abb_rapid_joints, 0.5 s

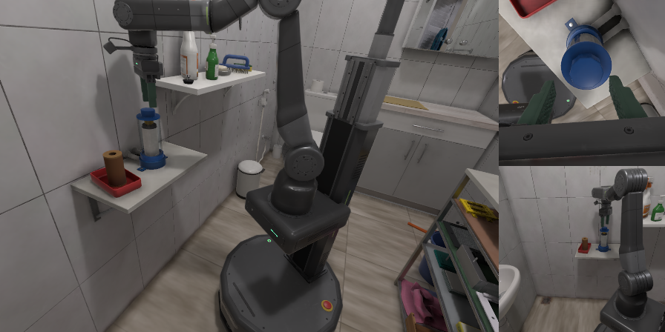R joints 35 26 69 0 85 143, 428 -341 229, 0 0 -100, 2 -100 0, 62. Torso joints 305. Base. Camera 593 442 443, -52 -70 -49, -83 55 11
MoveAbsJ [35.4,25.7,69.2,0.2,85.2,143.2], vmax, fine, tool0;
g_MoveTo 62.3;
Set_torso [304.8];
Set_base [0.0,0.0,0.0];

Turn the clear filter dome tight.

MoveAbsJ [34.2,15.9,75.2,0.2,88.9,144.4], vmax, fine, tool0;
